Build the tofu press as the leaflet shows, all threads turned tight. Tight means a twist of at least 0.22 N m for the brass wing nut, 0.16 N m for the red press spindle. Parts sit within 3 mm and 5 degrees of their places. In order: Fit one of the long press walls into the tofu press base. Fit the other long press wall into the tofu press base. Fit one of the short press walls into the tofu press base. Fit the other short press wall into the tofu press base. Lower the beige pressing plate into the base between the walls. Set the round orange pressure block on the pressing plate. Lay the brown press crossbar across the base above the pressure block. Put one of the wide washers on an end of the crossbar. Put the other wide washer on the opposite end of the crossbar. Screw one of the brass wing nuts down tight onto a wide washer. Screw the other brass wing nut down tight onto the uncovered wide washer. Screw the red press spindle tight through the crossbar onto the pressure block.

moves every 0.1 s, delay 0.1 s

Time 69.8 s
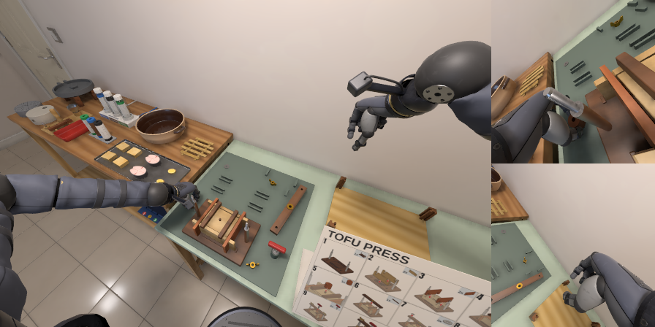C547 R566573338500600500509500600016t515524624i515569625m506543574r490540566l478539560e628554272 L445666350500600500465500406024t515473625i524434626m506434626r490460566l478461560e384568291

L500500500t501491498i500503499m500502499r500500498l500500499
Lt501487497i500505498m500502498r500500497l501500497
L500497500t501490498i499504499
L500484500i499505499m500505499r500500497l501499497
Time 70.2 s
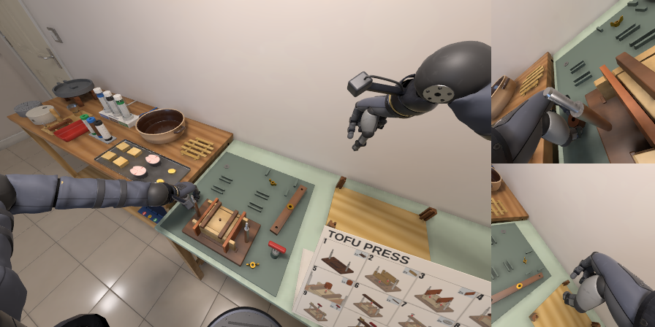C547 R566573338500600500509500600016t515524624i515569625m506543574r490540566l478539560e628554271 L445666350500600500465500406023t515471624i524434625m507433625r490460564l479461558e384568291

L500469500i499506499m500505499r500500497l501499497
L500456500t501491498e492472495
L500449499r500500497l500500498
L500446500t501489497m499505498l500500498
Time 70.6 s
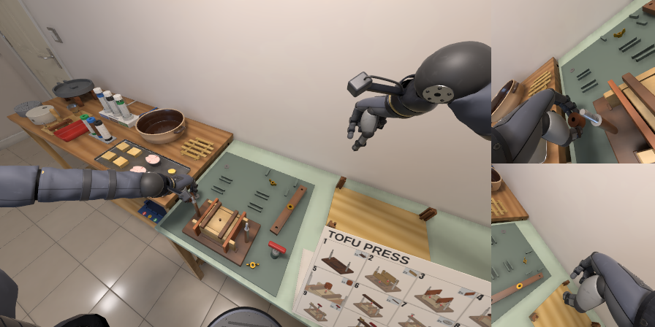C547 R566574338500600500509500600016t515524624i515569625m506543574r490540566l478539560e628554271 L445652350500600500465500406023t515472625i524434626m507434626r490460561l479460555e382561289

L501446500t501488497i499506498m499506498r500499497l500500498e488481484
L502446499l500499498e489484484
L505449496i499507498r500499498e491484487
Re499502501 L517463487500502500500l500499499e498487496
